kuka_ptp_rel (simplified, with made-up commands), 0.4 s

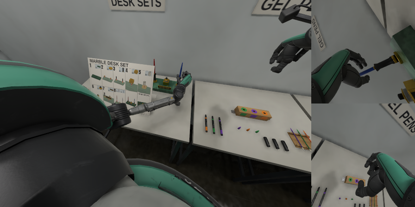R joints 68 13 -32 76 28 -95 23, 630 -110 334, 0 -1 -100, 100 9 -1, 26, tips 16 18 107, 16 76 108, 6 43 75, -10 40 66, -22 39 60. L joints 31 22 -42 70 -71 -41 23, 675 257 132, 66 75 1, -75 66 -12, 26, tips 15 -26 125, 24 -67 125, 6 -67 125, -10 -41 63, -22 -40 58. Torso joints 361. Base. Head 35 49. Camera 76 45 564, 52 38 -77, 57 -82 -2

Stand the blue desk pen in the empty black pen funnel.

R: PTP_REL {A1 0.06, A2 -0.07, A3 -0.04, A4 -0.19, A5 -0.02, A6 0.08, A7 -0.03}
R: GRIP(26.8)
L: PTP_REL {A1 -3.82, A2 -0.56, A3 -0.07, A4 7.29, A5 1.99, A6 -3.78, A7 -5.81}
L: GRIP(25.7)
L: SET_ring({ring_x 0.0, ring_y 1.0, ring_z 1.2})
L: SET_little({little_x 0.6, little_y 0.7, little_z 1.5})
